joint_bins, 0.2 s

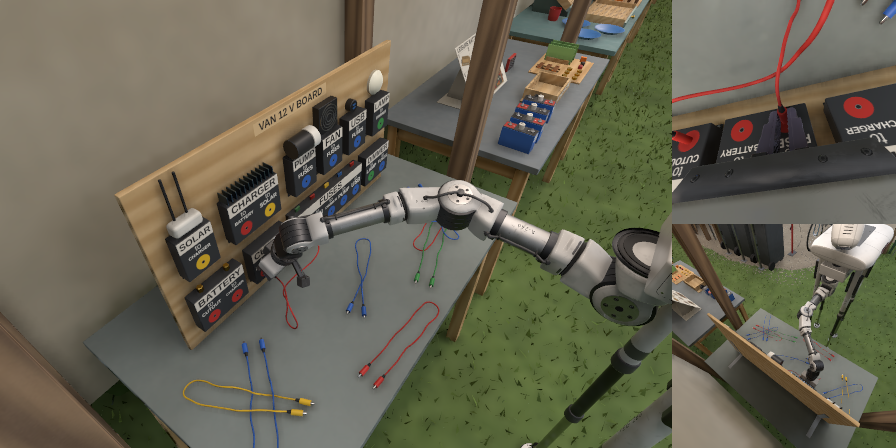R joints 3 99 -105 56 82 -65 58, 957 271 109, 48 0 -88, 0 100 0, 12. Torso joints 665. Base. Camera 383 733 946, 45 -58 -68, -80 -60 -1

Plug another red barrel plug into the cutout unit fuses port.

125 126 129 121 129 128 123 0 128 128 128 128
